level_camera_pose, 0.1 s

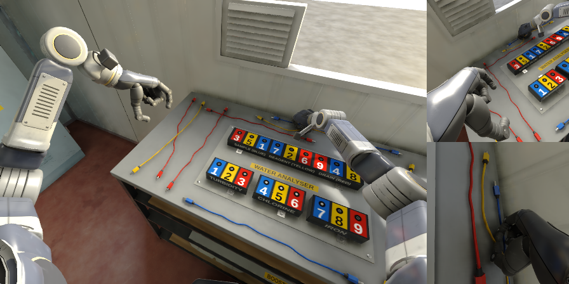R 395 590 624, 35 90 25, -41 -9 91, 0, tips 17 38 107, 21 52 108, 6 43 72, -10 40 64, -21 39 58. L -153 337 421, 26 94 -21, -62 0 -78, 39, tips 15 -10 115, 15 -84 116, 6 -43 75, -10 -40 66, -21 -39 60. Base. Camera 1390, 0 73 68, 100 0 0
R599647406535590525459491591000t500500500i500500500m500500500r500500500l500500500 L462584355526594479438500422039t500500500i500500500m500500500r500500500l500500500 B500500500

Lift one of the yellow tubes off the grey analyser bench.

R599648406535590525459491591000t501507496i500493496m500500497r500500497l501500498
